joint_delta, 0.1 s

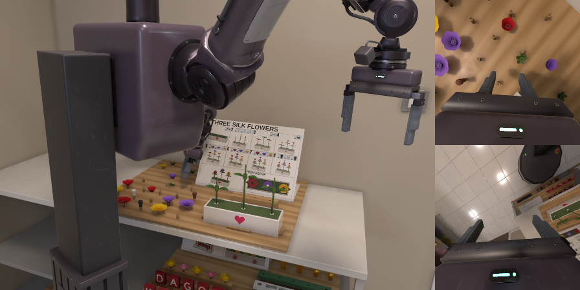R joints 27 137 -18 125 -76 43 111, 290 -439 458, 0 0 -100, 0 100 0, 110. L joints 86 36 -129 67 -69 13 90, 467 363 83, -27 16 -95, 55 84 -1, 50. Torso joints 836. Base. Camera -395 -692 622, 68 68 -29, 71 -70 3

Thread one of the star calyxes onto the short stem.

L474507491448510510476500 B500500500
